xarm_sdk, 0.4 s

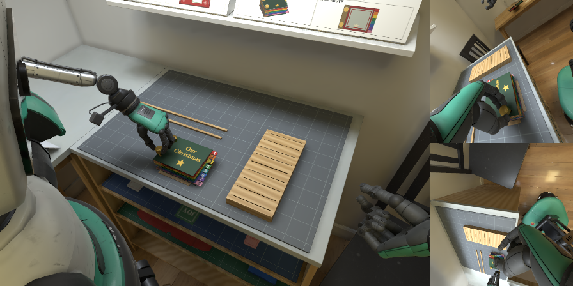R 500 -153 237, 18 97 -13, 1 -13 -99, 6, tips 15 32 124, 15 63 126, 7 44 74, -10 40 66, -21 39 60. L 317 335 84, 0 0 -100, -64 77 0, 17, tips 15 -31 124, 23 -63 125, 6 -62 125, -9 -41 60, -21 -40 55. Base. Camera 142 -237 667, 38 59 -71, 81 -59 -6
right.set_servo_cartesian([499.6, -152.6, 237.2, -97.5, -1.9, -10.5])
right.set_gripper_position(55)
right.move_thumb(15.0, 32.0, 123.9)
right.move_index(15.2, 62.6, 125.6)
right.move_middle(6.6, 43.8, 74.1)
right.move_ring(-9.7, 40.2, 65.8)
right.move_little(-21.1, 38.8, 59.9)
left.set_servo_cartesian([317.3, 335.4, 84.1, -180.0, 0.0, -139.9])
left.set_gripper_position(150)
left.move_thumb(14.9, -30.7, 124.2)
left.move_index(23.4, -62.8, 125.1)
left.move_middle(6.1, -62.5, 124.9)
left.move_ring(-9.5, -40.8, 60.4)
left.move_little(-21.2, -39.6, 54.9)
base.move(0.0, 0.0, 0.0)

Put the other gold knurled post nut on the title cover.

right.set_servo_cartesian([499.6, -152.4, 237.3, -97.5, -1.9, -10.5])
right.set_gripper_position(57)
right.move_thumb(15.1, 32.4, 124.0)
right.move_index(15.2, 62.1, 125.4)
right.move_middle(6.6, 43.9, 74.2)
right.move_ring(-9.7, 40.2, 65.4)
right.move_little(-20.8, 38.7, 59.9)
left.set_servo_cartesian([314.5, 333.6, 78.1, -180.0, 0.0, -139.9])
left.set_gripper_position(18)
left.move_thumb(15.5, -34.3, 123.2)
left.move_index(23.0, -60.4, 124.4)
left.move_middle(6.6, -61.5, 124.7)
left.move_ring(-9.6, -41.0, 60.2)
left.move_little(-20.9, -39.5, 54.9)
base.move(-0.1, 0.0, 0.0)
